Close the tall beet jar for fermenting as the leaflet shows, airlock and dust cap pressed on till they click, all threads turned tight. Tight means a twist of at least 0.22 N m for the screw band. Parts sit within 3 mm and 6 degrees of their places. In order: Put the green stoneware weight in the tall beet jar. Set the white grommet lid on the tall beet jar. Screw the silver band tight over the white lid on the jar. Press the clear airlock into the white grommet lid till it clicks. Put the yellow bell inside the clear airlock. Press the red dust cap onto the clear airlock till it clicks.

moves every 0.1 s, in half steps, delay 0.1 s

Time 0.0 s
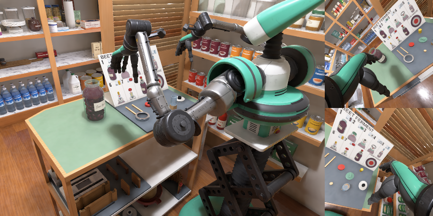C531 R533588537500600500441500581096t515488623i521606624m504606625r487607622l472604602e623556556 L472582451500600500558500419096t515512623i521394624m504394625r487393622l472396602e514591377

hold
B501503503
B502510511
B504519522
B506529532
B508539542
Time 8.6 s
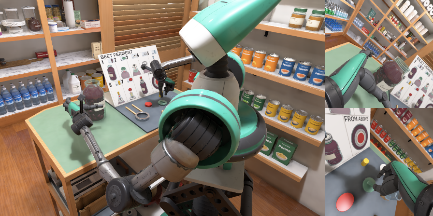C531 R509645537499600500559500581012t515528625i516566625m506544574r490540566l479539560e576579531 L417628473524518595597500475096t515536606i521370607m504370608r487369604l470376585e482637357

hold
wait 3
R498498499 L500498497
hold
hold
hold
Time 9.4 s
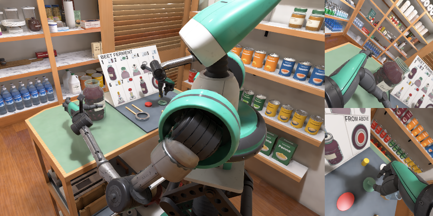C531 R509645537499600500559500581012t515528625i516566625m506544574r490540566l479539560e575579531 L417628473524518595597500475096t515536606i521370607m504370608r487369604l470376585e482637357

R498518496 L504504521e491494508
R496534495 L507508540e485488519
R496540495 L510508553e492490534
R498534499 L512508557
R500526500 L515510559
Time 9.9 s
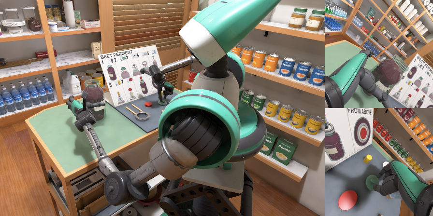C531 R508652536500600500559500581012t515528625i516566625m506544574r490540566l479539560e573579531 L419629481525517595597500475096t515536606i521370607m504370608r487369604l470376585e481636361

R502516501 L516510558
R500508500 L514508548
L509506537
Ri499500500 L504504521
L501500508
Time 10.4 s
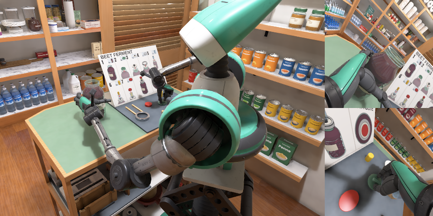C531 R508655536499600500559500581011t514528625i515566625m506544574r490540566l479539560e572579532 L422632494525518595597500475096t515536606i521370607m504370608r487369604l470376585e482634374

Rt501499500
hold
R503504500t501503500i500498500 Lt500497503i500503503m500503503r500503503l501503504
R503502500t501505500i501495500 Lt500495505i500505505m500505505r500505505l502505506
R501500498 Lm500505505l502505506
Rt500506500i500495500 Lt500496504i500506505m500506505r500506504l501505505
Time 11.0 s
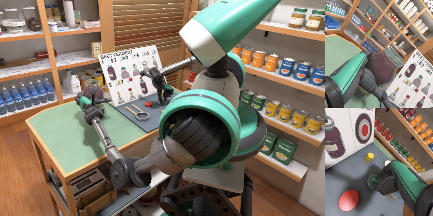C531 R508655536499600500559500581007t515532625i516562625m506544574r490540566l479539560e572579532 L422632494524518595597500475096t515533610i521374611m504374613r487373608l471381591e482634374

R500500500t500505500i500495500 Li500507505m500506504r500506504l501505505
Rt500505500i500495500 Lt500497502i500507505m500506504r500506504l500505505
Rt500501500i501495500 Lt500497502i500502501m500506504r500504504l500505504
R502500501t500503499i500497499 Lt500497502m500505504r500504503l500505504
Rt500507498i501493498m500500499r500500499l500500499 Lt500497502i500499499m500505504r500504503l500504503
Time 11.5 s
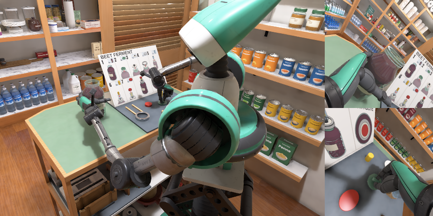C531 R508654536499600500559500581002t515534625i516559626m506544574r490540566l479539560e572579532 L422632494524518595597500475096t515528614i521380615m504382618r487380614l472389597e482634374

Rt501512496i502490496m500500497r500500497l501500497 Lt500496502m500505503r500506504
Rt501514496i502489496 Lt500495503m500506504
Ri502488496m500500497r500500497 Lt500495503m500506503r500505503
R500496500m500500497r500500497l501500497 Lt500495503m500503502r500505503
R500476500m500500497 Lt500496502m500500499r500505503
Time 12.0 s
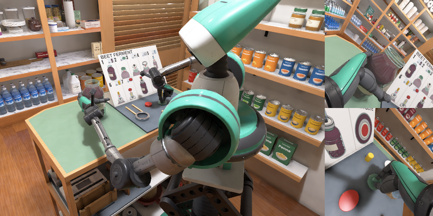C531 R508654536500600500559500581000t515536625i516558626m506544570r491540562l479539556e572579532 L421632494524518595597500476096t515521618i521379615m504388623r488387619l472391599e482634374

R500452500m500500497r500500497 Lt500496502m500500499r500501500
R497428498500494500500m500500497r500500497l500500498 Lr500499499
R492412494500486500500 Lt500497502
R484402491500476500500t502512496m500500497r499501498l500500498 Lt500496502
R474400488500470500500 Lt500496502r500501500
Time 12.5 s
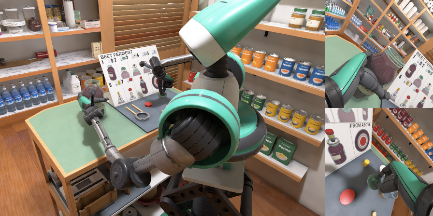C531 R506635535499600500551500586000t515536625i516558626m506544566r491540558l479539553e576578531 L422632494524518595597500475096t515516621i521379615m504387622r487387618l472390599e482634374

R463404482500466500500 Lt500496502
R455414476500462500500m500501498r500501499l500501499
R447424474501462498500 Lt500498501
R441434472500462500500e460462500 Lt500496502r500499500
R436446469500462500500m500500499r500501499l500501499
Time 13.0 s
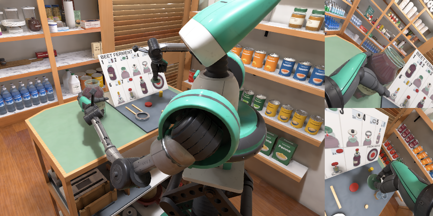C531 R495615530500600500523500597001t515536625i516558626m506545564r490541557l479540552e571574531 L422632494524518595597500475096t515513623i521379615m504387622r487387618l472390599e482634374

R434454467500462500500 Lt500499500m500501500r500501500l500501501
R433466466500462500500 Lt501495501i500502501m500503500r500502501
R430470467499462502500r499502499l500501500 Lt501494502i500503502m500504501
R428476465499462502500e459468491 Lt500496501r500501500l500502501
R427480464499462502500e456470489 Lt500496501i500502501r500502501
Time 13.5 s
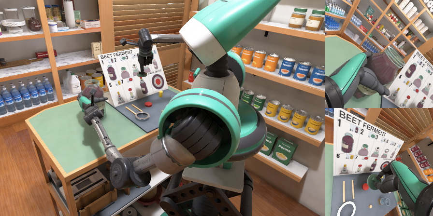C531 R475604520500600500484500599001t515536625i516558626m507545563r490543556l478542551e557563530 L422632494524518595597500475096t515511623i521382616m504388622r487387618l472390599e482634373

R427484464500462503500 Lt500493502i500502501m500504501
R425486463499462502500 Li500503501m500506501r500502501
R422486463499462502500 Lt500493502r500503501l500502501
R421486462500462503500
R418486460500462503500
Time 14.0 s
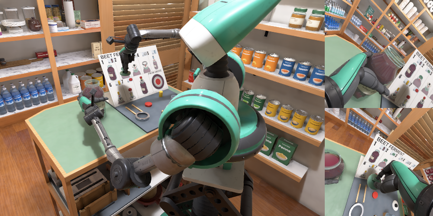C531 R454600510500600500451500587001t515536625i516558626m507545563r489543556l478542551e543557526 L422632494524518595597500475096t515510624i521383616m504388622r487387618l472392599e482634373

R413484459499462502500
R407484457499462502500 Ll500501501
R406484455500466503500
R413490459500472503500e441488462
R424498464499480502500
